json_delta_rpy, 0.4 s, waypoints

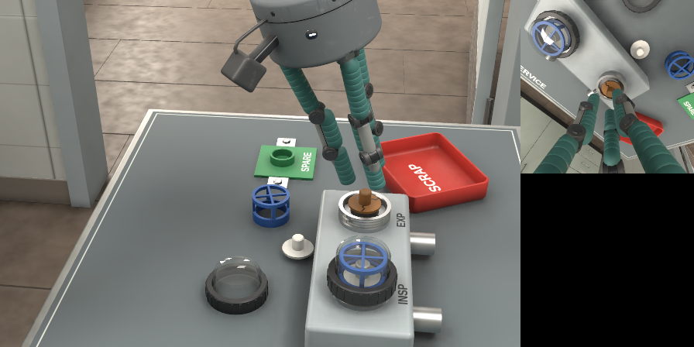R 568 126 105, 29 6 -95, -96 1 -29, 23. Camera 558 -514 505, -12 83 -54, 99 13 -2

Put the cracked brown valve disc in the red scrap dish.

{"arm": {"position": {"x": -0.5, "y": 0.7, "z": -17.0}, "rotation": {"roll": -0.1, "pitch": -0.1, "yaw": 0.2}}}
